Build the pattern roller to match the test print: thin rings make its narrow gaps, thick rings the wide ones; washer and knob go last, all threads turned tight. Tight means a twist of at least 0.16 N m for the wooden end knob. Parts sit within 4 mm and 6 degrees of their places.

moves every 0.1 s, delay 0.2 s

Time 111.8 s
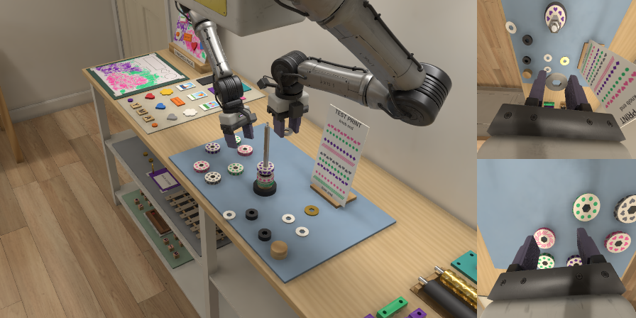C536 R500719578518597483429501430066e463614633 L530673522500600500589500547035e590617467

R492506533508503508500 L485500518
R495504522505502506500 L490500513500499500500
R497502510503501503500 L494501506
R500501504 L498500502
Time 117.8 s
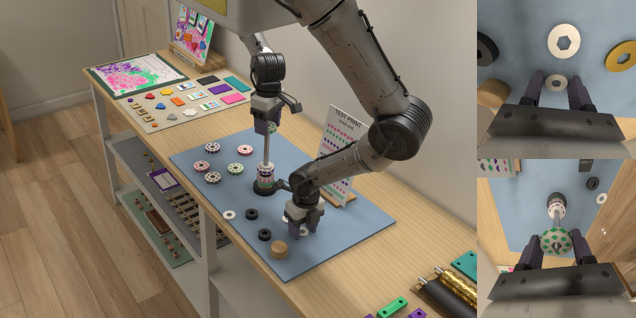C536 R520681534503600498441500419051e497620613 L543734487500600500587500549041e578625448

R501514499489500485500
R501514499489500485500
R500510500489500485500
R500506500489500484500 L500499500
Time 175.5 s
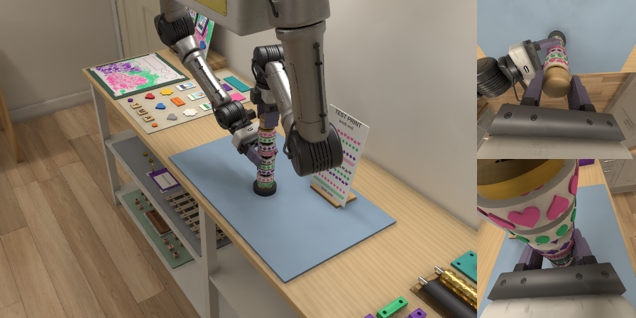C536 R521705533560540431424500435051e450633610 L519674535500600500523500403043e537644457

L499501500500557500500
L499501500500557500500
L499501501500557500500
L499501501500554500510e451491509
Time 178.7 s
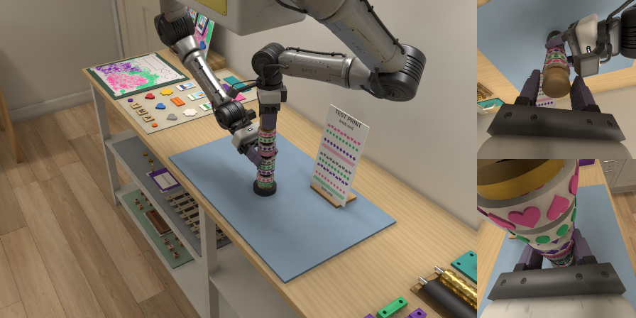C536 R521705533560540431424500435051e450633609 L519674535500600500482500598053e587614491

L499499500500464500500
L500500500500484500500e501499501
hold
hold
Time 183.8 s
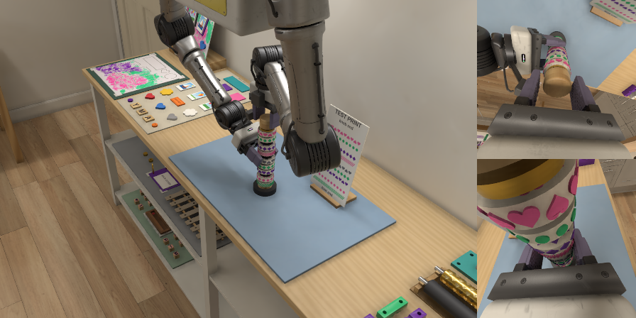C536 R521705533560540431424500435051e450633609 L519674535501600500581500441053e546643459

L500500500500444501500
L500500500500444501500
L500500501500444500500
L500500501500443500500e531482522
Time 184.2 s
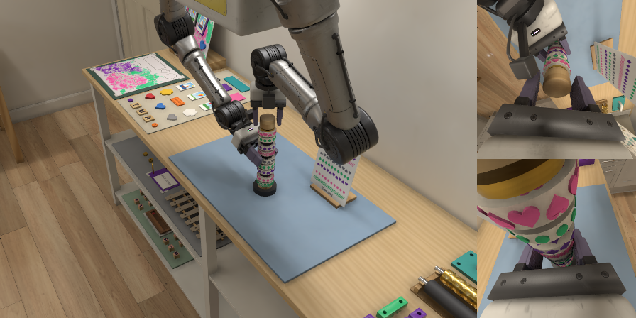C536 R521705533560540431424500435051e450633609 L519674535501600500599499510053e559638464

L500500500500443500500
L500500500499443500500
L500499500500443500500
L500499500500444501500e523477525
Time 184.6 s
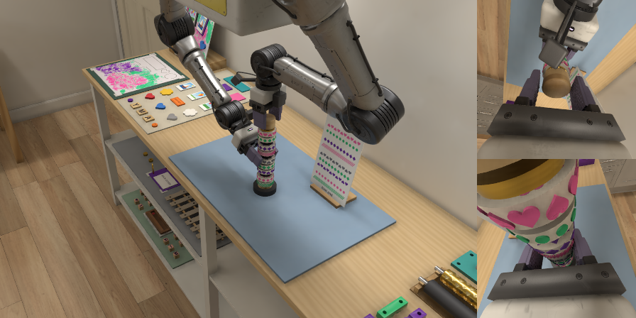C536 R521705533560540431424500435051e450633609 L519675535500600501560499580053e573630473

L500500500499444501500
L500500500500443500500
L501499500500443500500e516474529
L500500500500447500485e511480522
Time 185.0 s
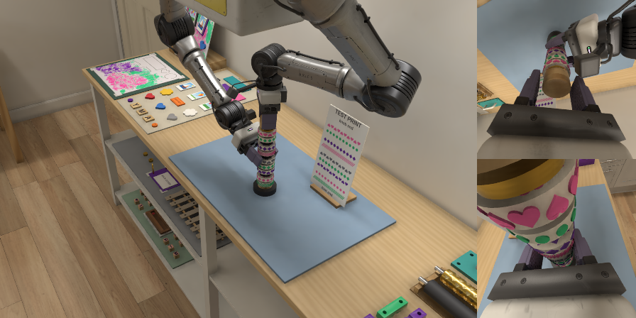C536 R521705533560540431424500435051e450633610 L519675535500600500482500598053e583620485

L500500500500465500500
L500500500500484500500
hold
hold
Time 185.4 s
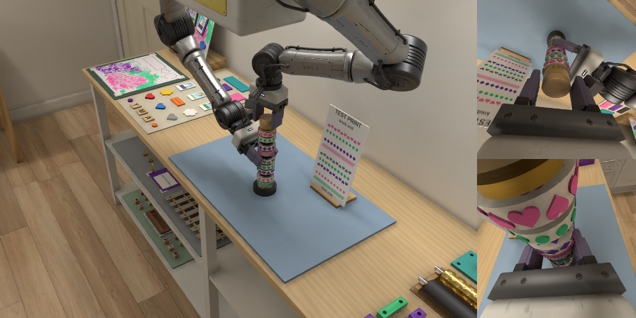C536 R521705533560540431424500435051e450633610 L519674535500600500421500561047e589611495

hold
hold
hold
L499500500500523500500e493515484
L499500500500546500500
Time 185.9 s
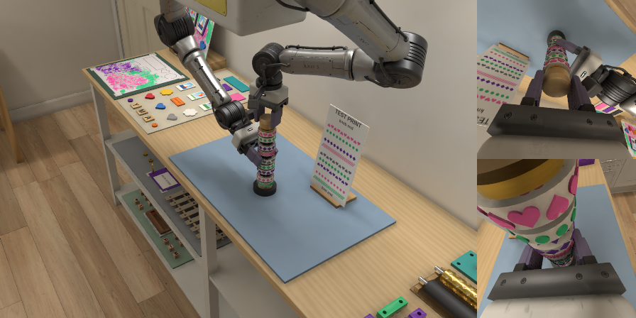C536 R521705533560540431424500435051e450633610 L519674535500600500420500559043e589611495

L499500499500557501500
L500500500500557500500e481527470
L500500500500557500500
L499500500500557500500
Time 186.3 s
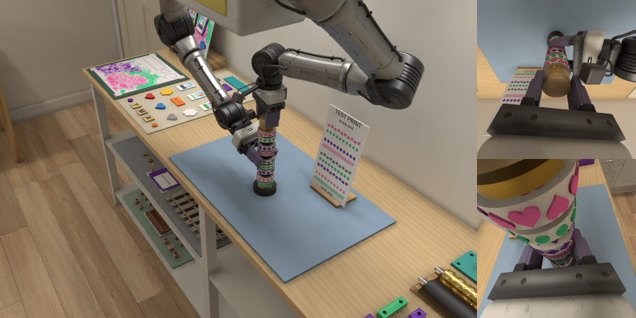C536 R521705533560540431424500435051e450633610 L519674535500600500470500595043e585619486

L500500501500558500500e473523473
L499500501500558500500
L499500500500557500500
L500500500500557500500
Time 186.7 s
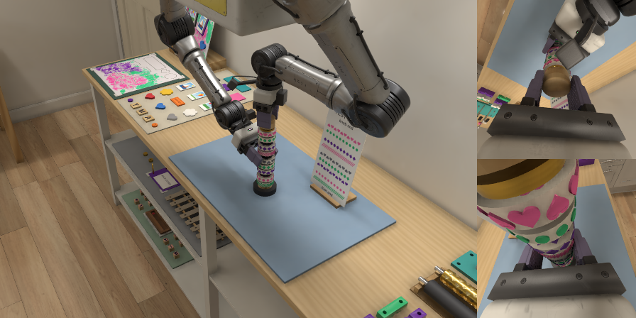C536 R521705533560540431424500435051e450633610 L519674535500600500550500586043e575629475

L500500500500557500500e463520478
L500500501500557500500
L499500501500557500500
L500500501500557500500
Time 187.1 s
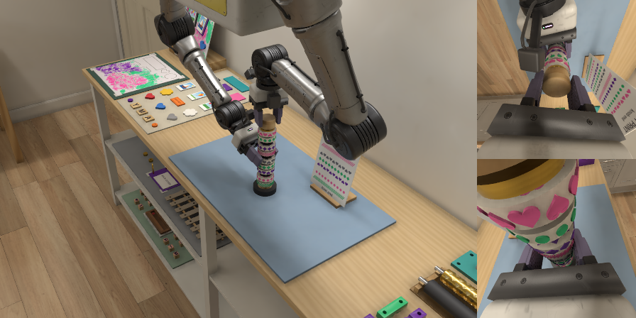C536 R521705533560540431424500435051e450633610 L519674535500600500599500511043e557639463

L500500500501557500500
L500500500501557500500
L499500500500557500500
L499500501500557500500e448505493
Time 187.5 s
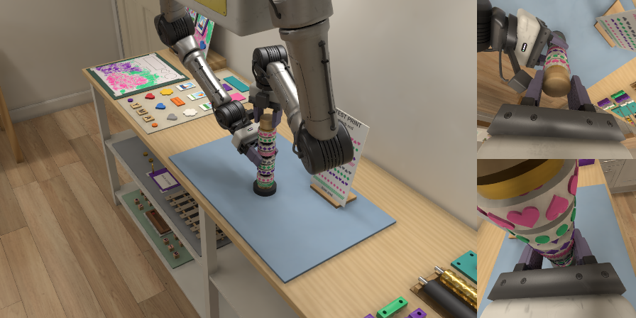C536 R521705533560540431424500435051e450633610 L519675535500600500582500442043e544643458

L500500501500557500500
L500500500500556500500
L500500500500556499500
L500500500500557499500
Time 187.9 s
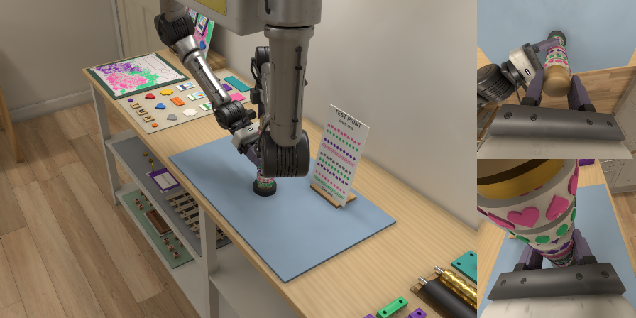C536 R521705533560540431424500435051e450633610 L519675535499600500502500400043e518645455

L500500501500557500500
L500500501500557500500
L499500500500556500500
L499500500500553500510e460487512
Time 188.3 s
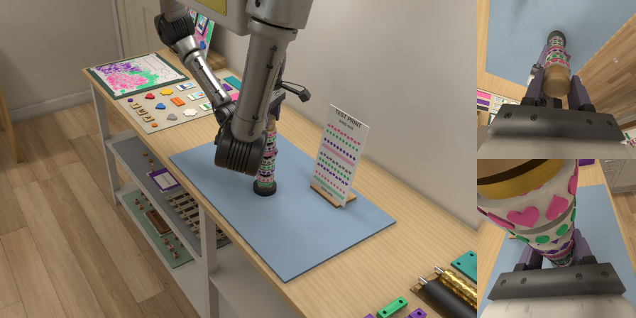C536 R521705533560540431424500435051e450633610 L519675535500600500427500431043e495642458

L500500500500535500500
L500500500500512500500
L500500500500481500500e519507493
L500500500500457500500
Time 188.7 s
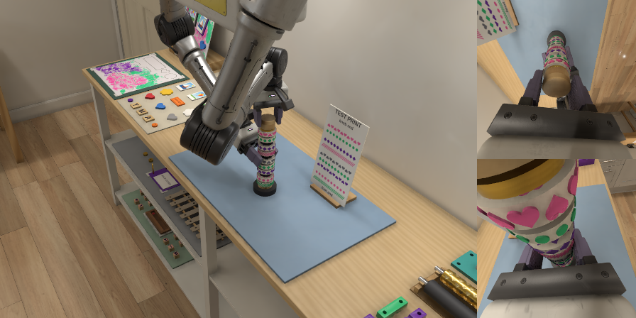C536 R521705533560540431424500435051e450633610 L519675535500600500403500476053e484638461

L501500500500445500500
L500500500500442500500e555513488
L500500500500442500500
L501500500500443500500
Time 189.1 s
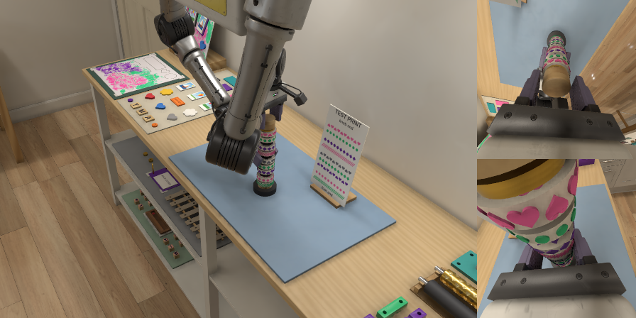C536 R521705533560540431424500435051e450633609 L519675535500600500434500425053e497642457

L500500500500443501500
L500500500500443501500
L500500500500443500500
L500500500500443500500
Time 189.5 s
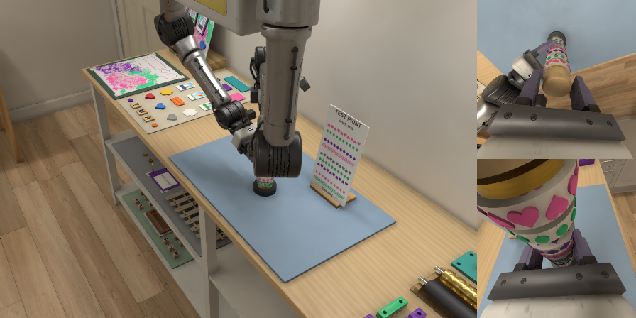C536 R521705533560540431424500435051e450633609 L519675535500600500511500401053e520645455

L500500500500443500500
L500500501500444501500
L500500501500444501500
L501500500499443500500
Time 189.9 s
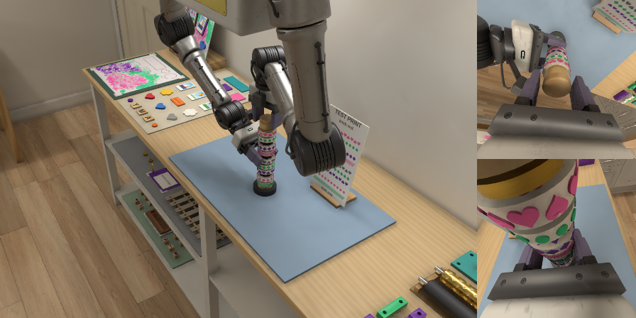C536 R521705533560540431424500435051e450633609 L519675535501600500581500441053e541644457

L500500500500443500500
L500500500500444500500
L500500500500444500500
L500499500500443500500e532482521
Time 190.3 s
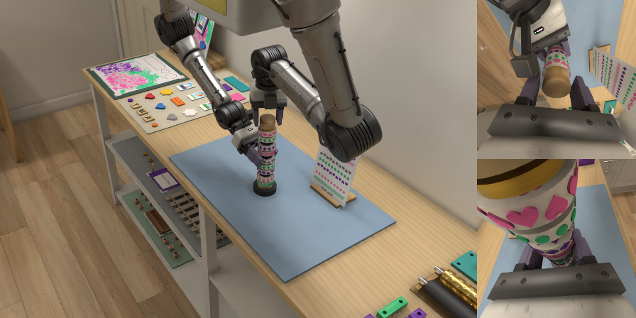C536 R521705533560540431424500435051e450633609 L519675535501600500595499530053e563636466

L500499500500443500500
L499500500499443501500
L500500501499443500500
L501500500500443500500e523477526
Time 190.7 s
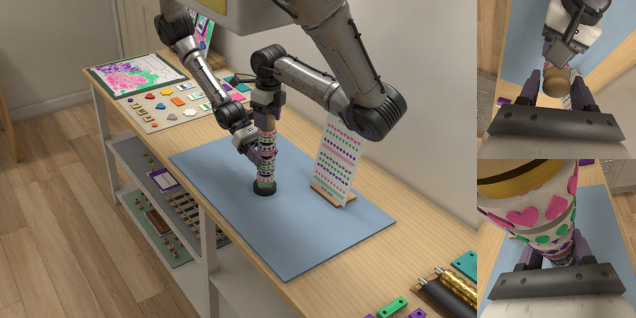C536 R521705533560540431424500435051e450633610 L519675535500600500542500591053e576628476

L500500500500444501500
L500500500500444501500
L500499501500443500500e516473530
L500499500500447500486e511479523
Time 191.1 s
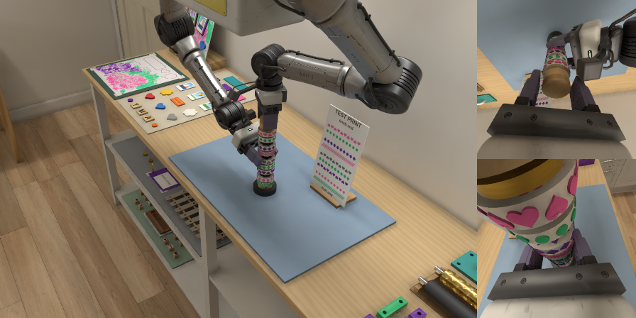C536 R521705533560540431424500435051e450633610 L519675535500600500462500592053e585617488

L500500500500465500500
L500500499500484500500e502496504
hold
hold
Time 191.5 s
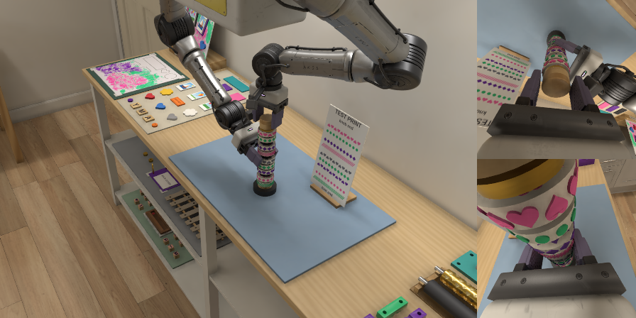C536 R521705533560540431424500435051e450633610 L519675535500600500420500560044e588611494

hold
L500500500500500500495
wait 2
L500500500500523500500
L499500500500546500500
L499500500500557500500e483529469
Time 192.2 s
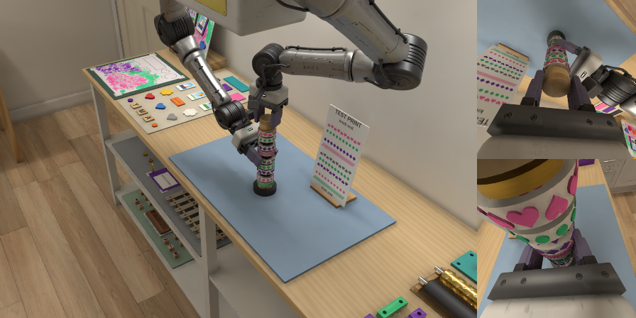C536 R521705533560540431424500435051e450633609 L519675535500600500420500559043e588612494

L500500500500557500500
L500500500500557500500
L500500501500557500500e475525472
L499500501500557500500
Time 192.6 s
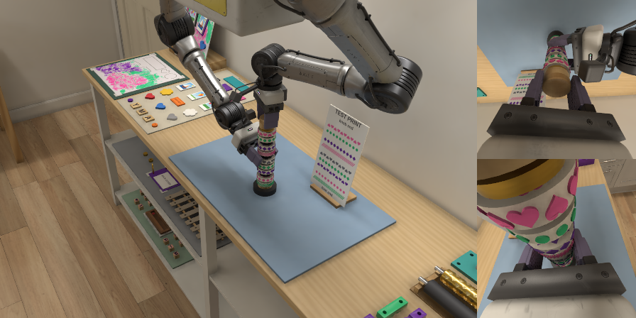C536 R521705533560540431424500435051e450633610 L519675535500600500490500600043e580624480

L499500500500557500500
L500500500500557500500
L500500500500558500500e465520476
L500500501500558500500
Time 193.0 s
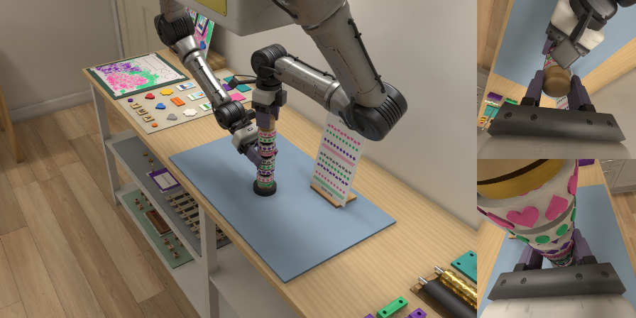C536 R521705533560540430424500435051e450633610 L519675535500600500558500581043e572631472

L499500501501557500500
L500500501501557500500
L500500500500557500500
L500500501500557500500e454513486
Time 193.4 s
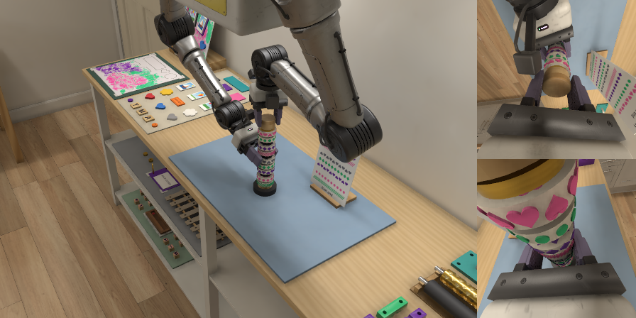C536 R521705533560540431424500435051e450633610 L519675535500600500599500511043e557639463

L499500501500557500500
L499500500500557500500
L500500500500557500500
L500500500500557500500
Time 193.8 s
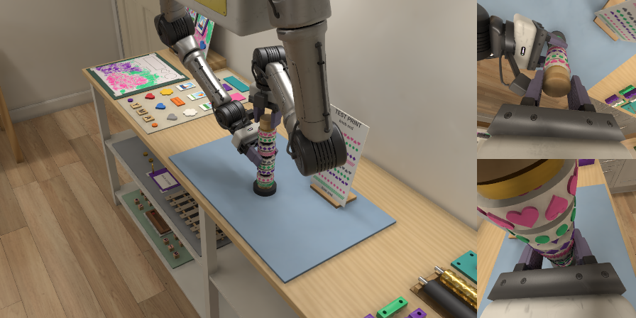C536 R521705533560540431424500435051e450633610 L519675535500600500568500426043e534645456

L500500501500556499500
L500500501500556499500
L500500500500557500500
L500500500500557500500
